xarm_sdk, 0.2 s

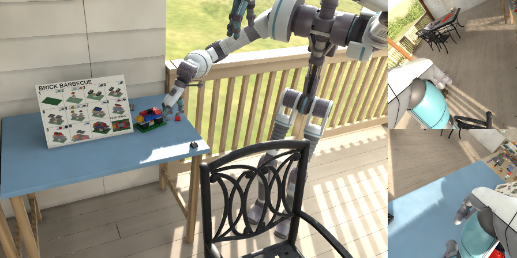R 488 -519 878, -8 2 -100, 96 -27 -8, 22, tips 24 29 133, 25 88 135, 9 54 92. L 683 -128 1479, 0 0 -100, -100 0 0, 119, tips 21 14 152, 30 -130 154, 6 -130 154. Base. Camera 1707 310 1803, -72 -41 -56, -53 84 7
right.set_servo_cartesian([488.0, -518.7, 877.8, -175.4, -0.1, 74.5])
right.set_gripper_position(156)
right.move_thumb(24.2, 28.8, 132.9)
right.move_index(25.3, 87.8, 135.5)
right.move_middle(8.6, 54.3, 92.4)
left.set_servo_cartesian([683.0, -127.6, 1478.5, -180.0, -0.2, -90.0])
left.set_gripper_position(850)
left.move_thumb(21.4, 13.5, 151.9)
left.move_index(29.9, -129.6, 153.6)
left.move_middle(5.8, -130.1, 154.5)
base.move(0.0, 0.0, 0.0)

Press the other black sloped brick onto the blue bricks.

right.set_servo_cartesian([496.4, -469.4, 863.2, -172.8, -0.4, 75.8])
right.set_gripper_position(155)
right.move_thumb(24.3, 28.8, 132.9)
right.move_index(24.8, 88.5, 134.8)
right.move_middle(8.6, 54.4, 92.6)
left.set_servo_cartesian([683.4, -127.2, 1477.9, -180.0, -0.2, -90.0])
base.move(-0.2, 0.1, 0.0)
